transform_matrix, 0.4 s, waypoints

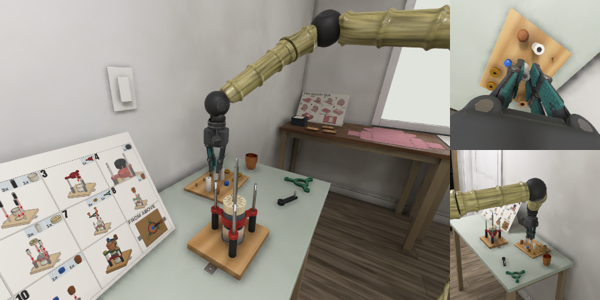R 802 -462 92, 0 1 -100, 97 -23 0, 14. Base. Camera 769 244 423, 0 -94 -35, -100 -1 3
matrix: 0.232 0.973 0.005 0.802 0.973 -0.232 0.008 -0.462 0.009 0.003 -1.000 0.092; gripper: 0.014
base: 0.000 0.000 0.000

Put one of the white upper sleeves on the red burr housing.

matrix: 0.187 0.982 0.002 0.793 0.982 -0.187 0.002 -0.407 0.003 0.001 -1.000 0.247; gripper: 0.008
